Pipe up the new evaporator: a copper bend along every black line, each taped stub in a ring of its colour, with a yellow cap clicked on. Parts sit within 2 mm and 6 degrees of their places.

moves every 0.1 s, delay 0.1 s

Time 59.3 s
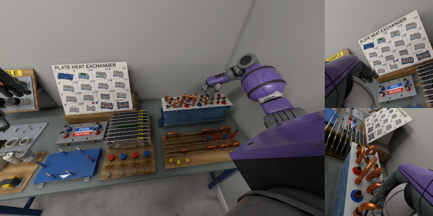C543 R567596374495600503406494534008t515535625i523559625m507557625r490543555e595565297 L422539292500600500545500411096t515512623i521394624m504394625r487393622e385510214 E473544

R500505500
R500504500
R500503500
hold
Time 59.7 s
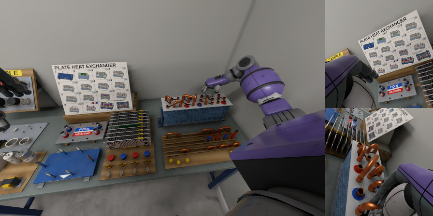C543 R567598374495600503406495534008t515535625i523559625m507557625r490543555e594566297 L422539292500600500545500411096t515512623i521394624m504394625r487393622e385510214 E473544

hold
Rt500506498i500498499m500496498
Rt501500500i500499500m500499500
Rt500499500i500501500m500501500
Rt500499500i500502500m500502500
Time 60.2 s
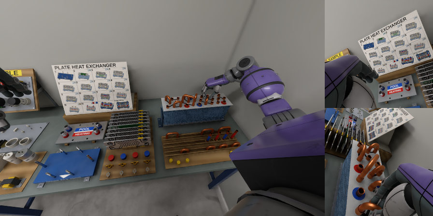C543 R567598374495600503406495534010t516534625i523559625m507558626r490543555e594566297 L422539292500600500545500411096t515512623i521394624m504394625r487393622e385510214 E473544

Rt500498500i500503500m500503500
Rt500497500i500503500m500503500
Rt500492500i500508500m500508500r500498504
Ri500506500r500499505
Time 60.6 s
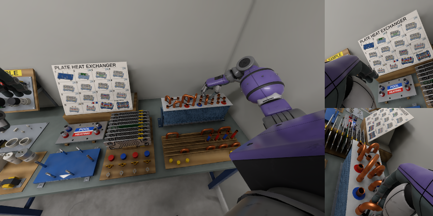C543 R567598374495600503406495534018t515530625i523564625m507563625r490542556e594566297 L422539292500600500545500411096t515512623i521394624m504394625r487393622e385510214 E473544

Rt500496499r500499506
Rr500499506
Rr500499505
hold
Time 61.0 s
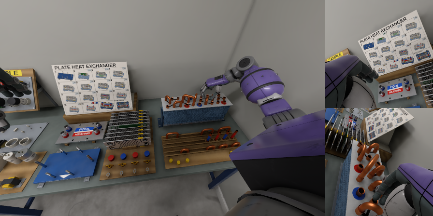C543 R567598374495600503406495534027t515526624i523568625m507568625r490541564e594566297 L422539292500600500545500411096t515512623i521394624m504394625r487393622e385510214 E473544

Rr500500502
hold
R501493499
R501482496500501501500
R502481486500506502500e510504486
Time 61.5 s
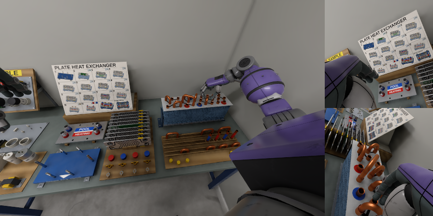C543 R568596374495600503406494534027t516526624i523568625m507568625r490541566e595565296 L422539292500600500545500411096t515512623i521394624m504394625r487393622e385510214 E473544

R502493471501512503500e515520465
R503507461501516504500e515531451
R503515462502517504500
R502520465502518504500
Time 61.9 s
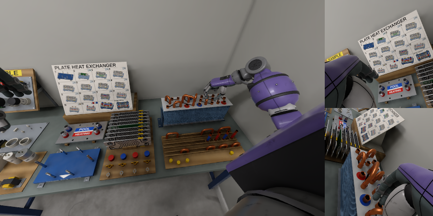C543 R568595362491599506414489551027t516526624i523568625m507568625r490541566e600576278 L422539292500600500545500411096t515512623i521394624m504394625r487393622e385510215 E473544

R502522467502518504500
R502523468502518504500
R501521469503517504500
R500521471503517503500
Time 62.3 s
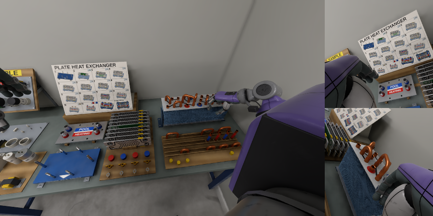C543 R569604347488598513432482571027t516526624i523568625m507568625r490541566e596589255 L422539292500600500545500411096t515512623i521394624m504394625r487393622e385510214 E473544

R500522471503517503500
R501522469503517503500
R501521469504517502500
R500523469504517502500e471503446
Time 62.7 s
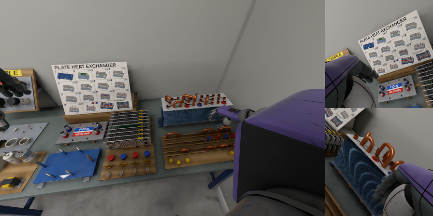C543 R569613335488597522454475585027t516526624i523568625m507568625r490541566e583597232 L422539292500600500545500411096t515512623i521394624m504394625r487393622e385510214 E473544

R499525468504517502500e476493444
R500527469504517501500e479487446
R500531471504517501500e480484452
R499531479503513501500e486487467
